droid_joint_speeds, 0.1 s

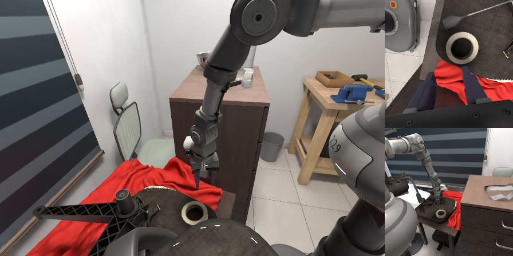R joints 0 83 -9 84 33 16 39, 507 -54 896, -1 0 -100, 95 31 -1, 46. Torso joints 440. Camera 426 416 1434, 21 -82 -53, -97 -22 -4

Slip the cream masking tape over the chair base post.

[0.01, 0.02, 0.01, -0.01, 0.00, -0.01, 0.00, 0.52, 0.000]
